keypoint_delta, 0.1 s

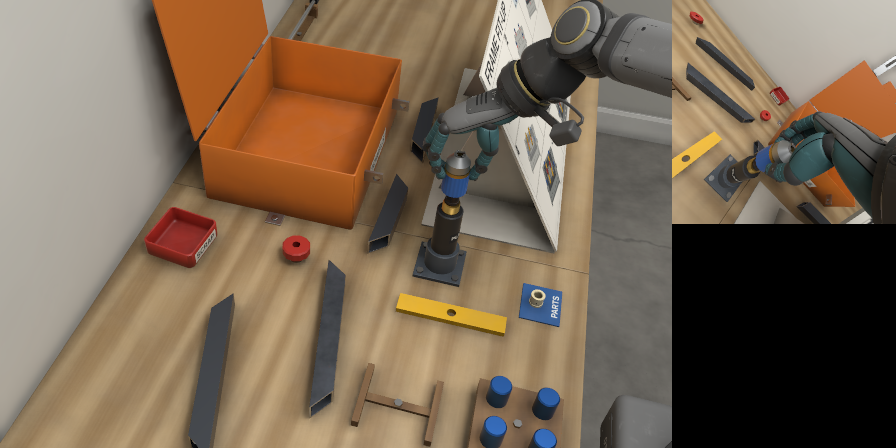R 162 573 657, 0 100 1, -98 0 22, 24, tips 13 22 105, 20 59 105, 5 58 106. Base. Camera 1608, 2 71 70, 100 -3 0

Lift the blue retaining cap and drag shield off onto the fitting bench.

R500477499485501504515501497t501518495i499492498m500492497 B500500500
